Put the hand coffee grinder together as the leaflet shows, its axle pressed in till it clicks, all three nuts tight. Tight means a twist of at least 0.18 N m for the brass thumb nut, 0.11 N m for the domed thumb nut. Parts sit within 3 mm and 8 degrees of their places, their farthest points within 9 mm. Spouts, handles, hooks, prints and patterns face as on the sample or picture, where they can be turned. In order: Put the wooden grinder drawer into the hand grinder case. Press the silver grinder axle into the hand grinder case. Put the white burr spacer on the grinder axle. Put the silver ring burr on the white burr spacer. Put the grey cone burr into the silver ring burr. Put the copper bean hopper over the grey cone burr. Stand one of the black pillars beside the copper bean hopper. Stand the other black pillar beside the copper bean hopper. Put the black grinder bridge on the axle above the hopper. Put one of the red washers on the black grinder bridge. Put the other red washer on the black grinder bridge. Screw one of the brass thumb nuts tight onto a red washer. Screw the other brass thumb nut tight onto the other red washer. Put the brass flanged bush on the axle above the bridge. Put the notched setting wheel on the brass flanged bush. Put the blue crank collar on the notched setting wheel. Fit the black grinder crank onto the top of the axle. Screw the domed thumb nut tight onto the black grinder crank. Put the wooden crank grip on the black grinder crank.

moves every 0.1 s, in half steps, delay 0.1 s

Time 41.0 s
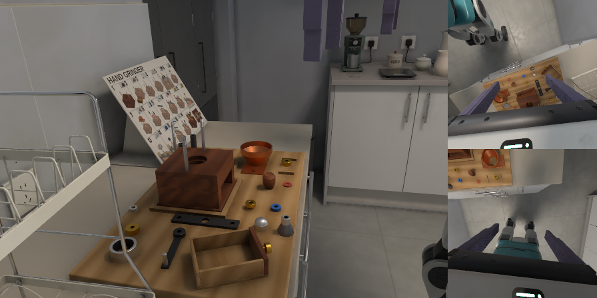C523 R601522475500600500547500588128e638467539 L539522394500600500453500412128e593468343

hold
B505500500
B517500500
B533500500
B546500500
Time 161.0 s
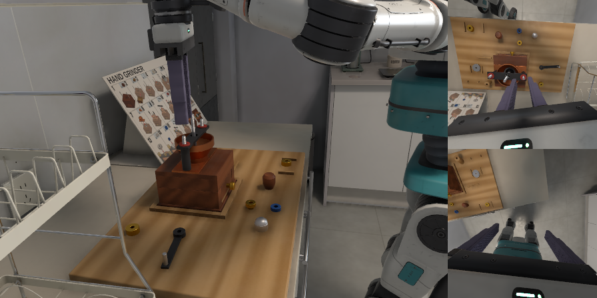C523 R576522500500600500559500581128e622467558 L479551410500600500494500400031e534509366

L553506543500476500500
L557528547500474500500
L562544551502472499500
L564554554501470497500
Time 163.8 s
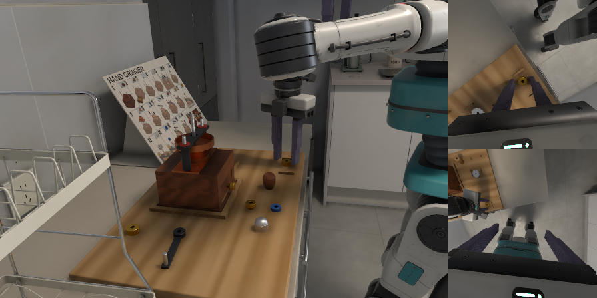C523 R576522500500600500559500581128e622467558 L536598457500600500574500432043e522518384

hold
hold
L500500500502500499460
L500500500502500499460
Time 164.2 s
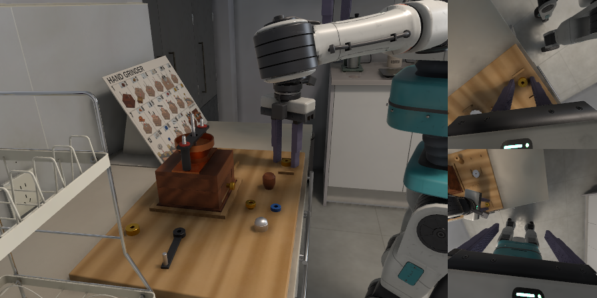C523 R576522500500600500559500581128e622467558 L536599457500600500574500432043e522519384

L500500500500500500460
hold
hold
L500500500500500500474
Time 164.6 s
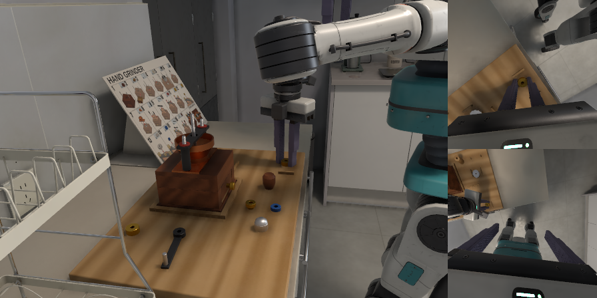C523 R576522500500600500559500581128e622467558 L536599457500600500574500432025e522519384

L500498500
L499486498
L493472497500498500500
L480458491500492500500
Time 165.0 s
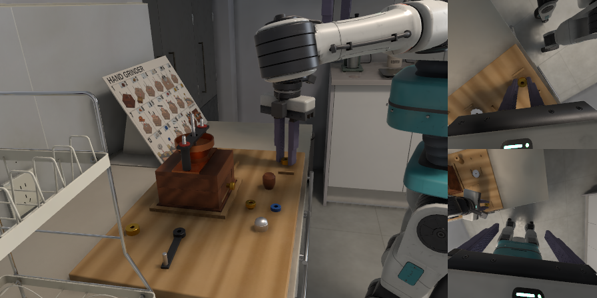C523 R576522500500600500559500581128e622467558 L536597457500600500574500432025e523519383

L465448482500484500500
L448440474500476500500
L434434466500470500500
L426432464498468501500
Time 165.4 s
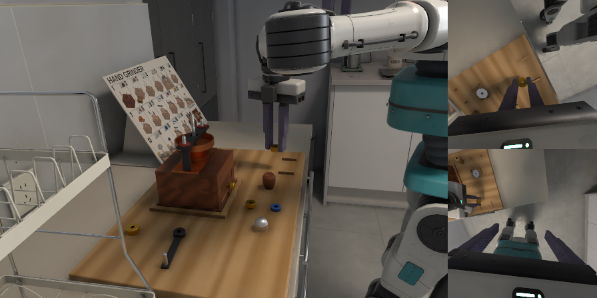C523 R576522500500600500559500581128e622467558 L527585452500600501583500444025e525515378

L426432464498468501500
L426430464498468501500
L426430464500466500500
L426432464500466500500e506480494
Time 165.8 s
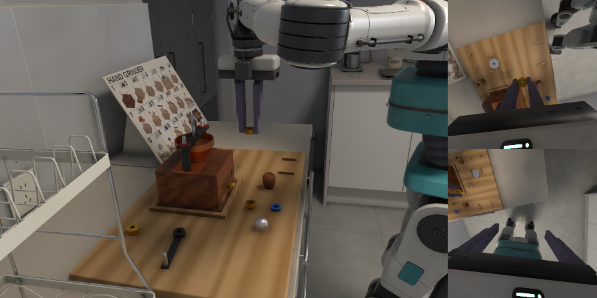C523 R576522500500600500559500581128e622467558 L510570444500600501594500466025e529511372

L426434464498468501500
L426438464498468501500
L429448466498470501500
L440462472499474503500
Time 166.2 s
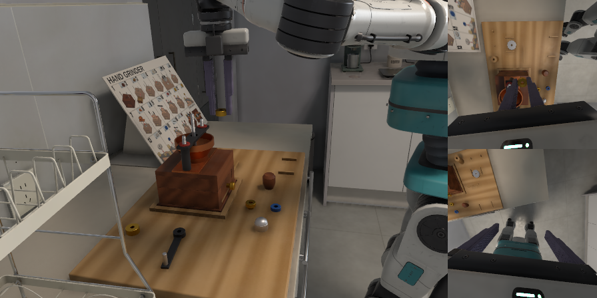C523 R576522500500600500559500581128e622467558 L494556436501600501600499490025e529508372

L453476478499478503500
L469490484498486501500
L484502493498494501500
L493508497
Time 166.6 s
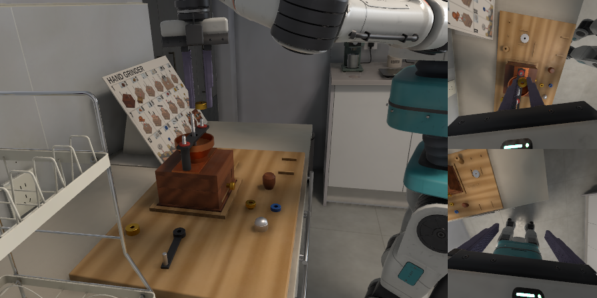C523 R576522500500600500559500581128e622467558 L485552432500600500600500504025e528506374

L499508498
hold
L500502500
hold
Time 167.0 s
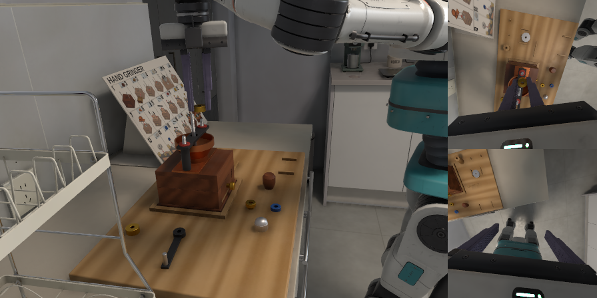C523 R576522500500600500559500581128e622467558 L485553432500600500600500504025e528507374

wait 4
L500504507
L501510513
L501514516
L501512516
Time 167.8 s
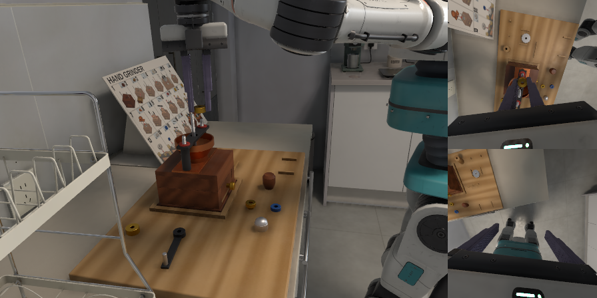C523 R576522500500600500559500581128e622467558 L485554433500600500600500504025e527507375

L502510511
L502510503502500499500
L500512500
L499514498
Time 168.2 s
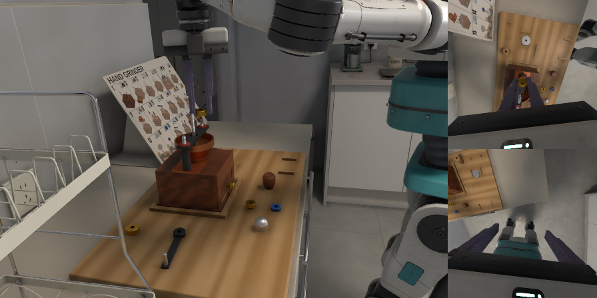C523 R576522500500600500559500581128e622467558 L485557435500600500600500504025e527507375

L500514500
L500512500
L500512500
L500514500
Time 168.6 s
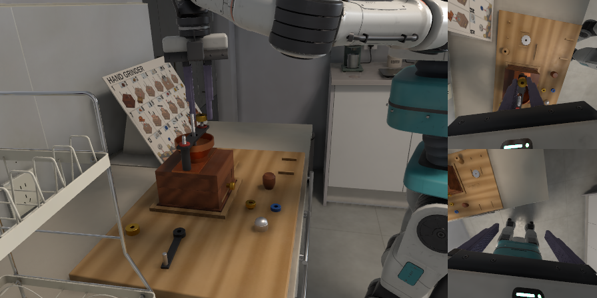C523 R576522500500600500559500581128e622467558 L485560435500600501600500504025e527508375

hold
hold
hold
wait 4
L501498502500546500500
